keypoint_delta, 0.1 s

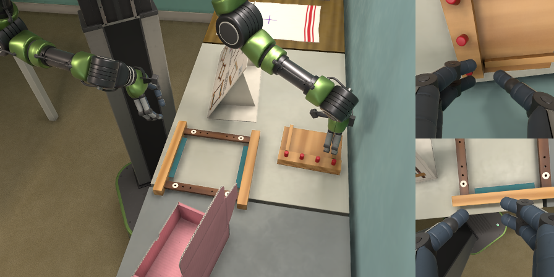R -208 824 833, 42 90 -7, -23 3 -97, 40, tips 0 -29 145, 12 28 147, -12 28 146. L 335 932 746, 2 100 -8, 48 6 88, 21, tips 0 20 145, 12 -19 147, -12 -18 147. Base. Camera 1008, -5 76 65, 100 6 0

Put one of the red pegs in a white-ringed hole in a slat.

R464499494515492502513492493t500500500m500500500 L512507475490502501482498496t500500500i500500500m500500500 B500500500
